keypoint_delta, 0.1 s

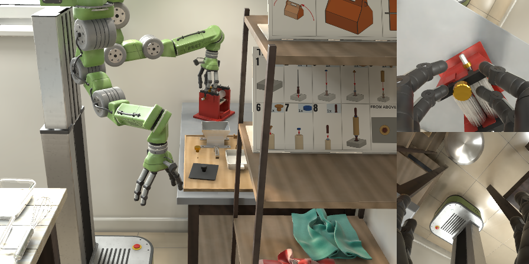R -115 782 1309, 0 100 0, -76 0 -65, 126, tips 18 -74 147, 18 74 147, -18 74 147, -18 -74 147. L 51 699 2152, -12 99 -5, -45 -1 89, 38, tips 18 27 147, 18 -27 147, -18 -27 146, -18 26 146. Base. Camera 869, 1 40 92, 100 -2 0

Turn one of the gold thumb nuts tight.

R500500500i500500500m500500500r500500500 L501500500484499470536499504t500499500i500500500m500501500r500500500 B500500500
